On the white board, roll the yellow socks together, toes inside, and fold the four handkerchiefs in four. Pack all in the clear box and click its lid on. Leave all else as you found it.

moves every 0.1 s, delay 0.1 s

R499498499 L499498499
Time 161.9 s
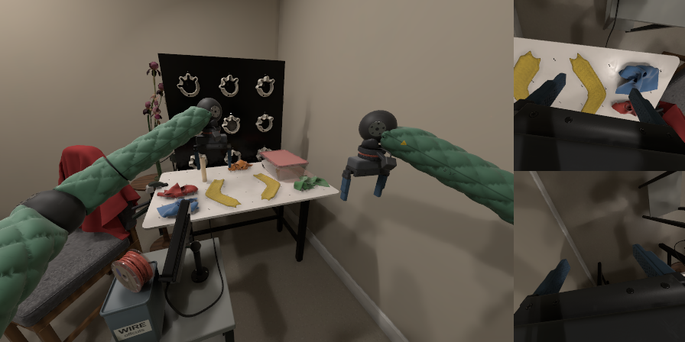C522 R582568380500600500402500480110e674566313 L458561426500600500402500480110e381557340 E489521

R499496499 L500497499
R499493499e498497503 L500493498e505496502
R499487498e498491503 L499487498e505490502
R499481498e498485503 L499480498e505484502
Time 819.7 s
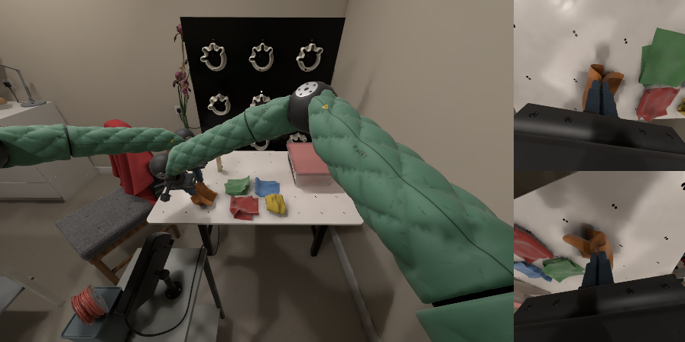C537 R430638401519591536402517509002e530532361 L432639423517598494598483491004e347545331 E502536

R484516501500500495500e470532495 L483516500499500495500
R485516500500500495500e473541496 L485516500499500495500e496517498
R486515500500499495500e476545496 L487514501500500494500e498515498
R487513500500500494500e477544494 L487513501500500494500
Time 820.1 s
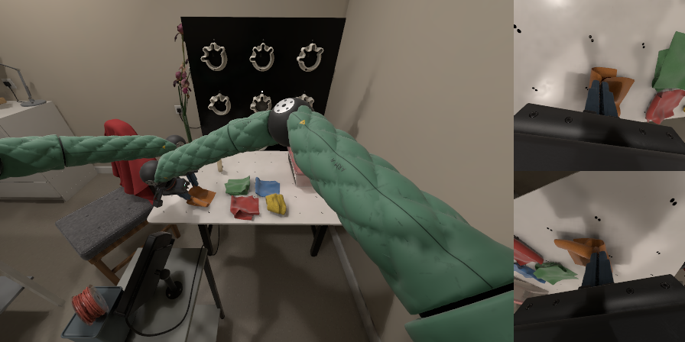C537 R422646402527590535404526508002e522544359 L425647423526596493596474491004e344550327 E502536

R488511499500500495500e476538492 L488511500500500495500e500512501
R490508500500500495500e476529491 L490508499500500495500e500514500
R492505500500499495500e477524491 L493504500500500495500e500514499
R496502499500500496500e483521493 L495502499e502516501
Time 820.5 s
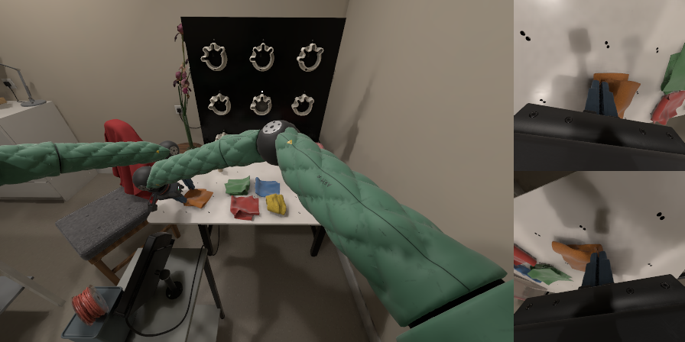C537 R418650402533588535406532508002e515554357 L420651424532595493594468491004e342554325 E502536

Le504509504
R501499499500500500500 L501499499500500500500
hold
hold
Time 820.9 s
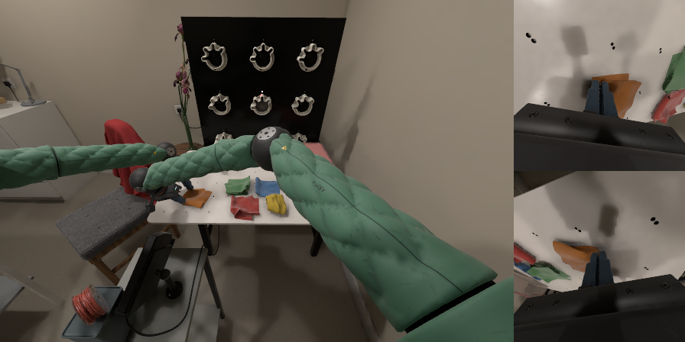C537 R417651402535587535406534508002e514555356 L420652424534594493594466491004e342555324 E502536

hold
R501498499
hold
hold
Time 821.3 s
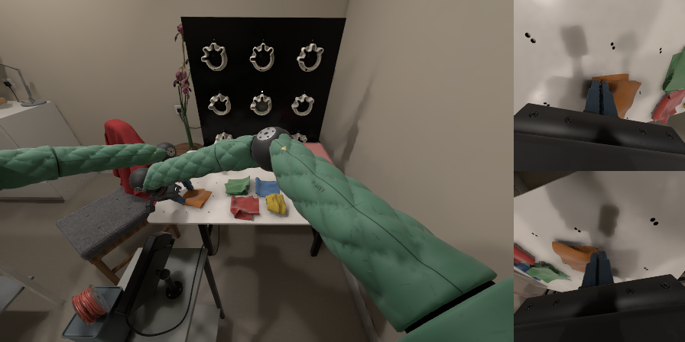C537 R417651402535587535406534508002e514555356 L420652424534594493594466491004e342555324 E502536

R499498499 L499496499
R497497499 L495495499
R494496499 L490494500
R492495500 L487493500
R490496500 L486495501
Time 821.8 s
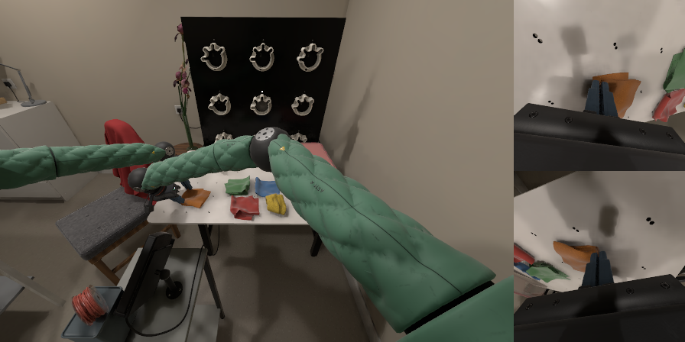C537 R415650402535587535406534508002e511555355 L417651424534594493594466491004e340554323 E502536

R490498500e484519492 L485498501
R491500500e487522492 L487501500
R493501500e488522492 L489502500
R495500499e488519493 L493501500
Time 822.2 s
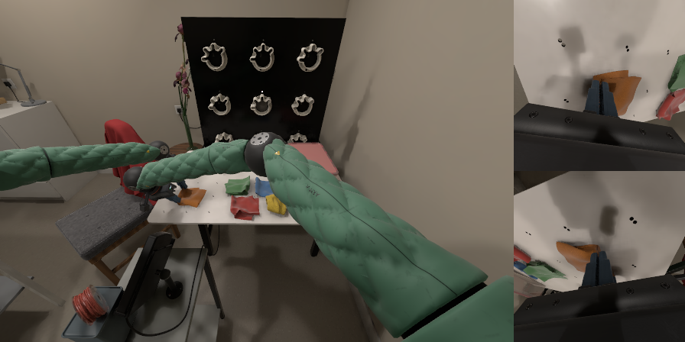C537 R411650403535587534406534508002e509560354 L411651425534594493594466491004e339555321 E502536

hold
hold
hold
hold
